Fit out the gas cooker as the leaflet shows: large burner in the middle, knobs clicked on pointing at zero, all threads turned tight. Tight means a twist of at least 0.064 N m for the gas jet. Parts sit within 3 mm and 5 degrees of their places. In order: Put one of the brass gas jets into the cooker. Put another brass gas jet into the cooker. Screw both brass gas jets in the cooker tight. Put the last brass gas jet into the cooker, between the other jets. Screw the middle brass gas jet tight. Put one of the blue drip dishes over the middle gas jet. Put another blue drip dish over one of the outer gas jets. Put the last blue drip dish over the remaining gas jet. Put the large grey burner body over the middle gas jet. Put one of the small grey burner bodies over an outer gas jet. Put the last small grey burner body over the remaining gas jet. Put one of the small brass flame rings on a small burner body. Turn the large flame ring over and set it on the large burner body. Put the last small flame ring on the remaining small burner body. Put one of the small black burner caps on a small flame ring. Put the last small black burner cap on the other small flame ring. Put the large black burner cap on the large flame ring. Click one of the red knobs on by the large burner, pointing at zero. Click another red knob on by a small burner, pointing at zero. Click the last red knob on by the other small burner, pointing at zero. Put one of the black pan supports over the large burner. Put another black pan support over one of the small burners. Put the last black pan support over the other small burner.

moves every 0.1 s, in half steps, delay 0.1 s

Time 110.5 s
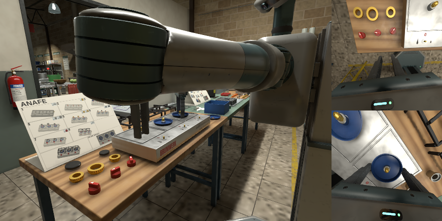C514 R520582532501600500487500599128e594519573 L477560389501600500548500588033e486503305

hold
R502494500
R502470500
R504440504
R523412516
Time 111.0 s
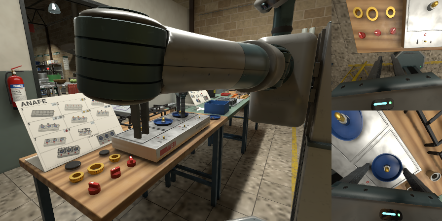C514 R520578532501600500487500599128e594517573 L477560389501600500548500588033e486503305

R549404532
R585432556
R612474575
R629518586
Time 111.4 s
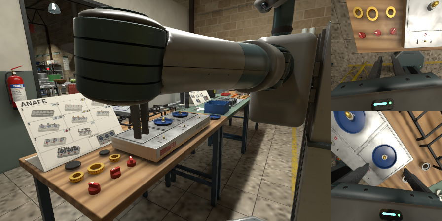C514 R529566538500600501487499599128e601511576 L477560388501600500548500588033e486503305

R633542590e661514531
R633552590
R633556590
R633556590500500500500
